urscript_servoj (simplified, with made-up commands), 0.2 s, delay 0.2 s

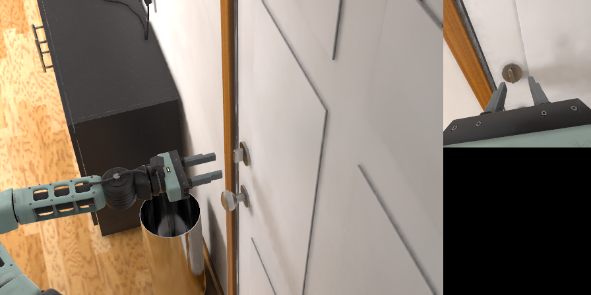R joints -72 102 -82 122 15 -4 -91, 770 -173 1102, 70 -72 0, -72 -70 0, 45. Torso joints 777. Camera -153 -697 2373, 58 32 -75, 46 -89 -2
servoj([-1.2635, 1.7731, -1.4362, 2.1259, 0.2659, -0.0748, -1.5943])
rq_move(151)
set_torso([0.777])

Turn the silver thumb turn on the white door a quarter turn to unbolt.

servoj([-1.2630, 1.7902, -1.4362, 2.1145, 0.2746, -0.0724, -1.5858])
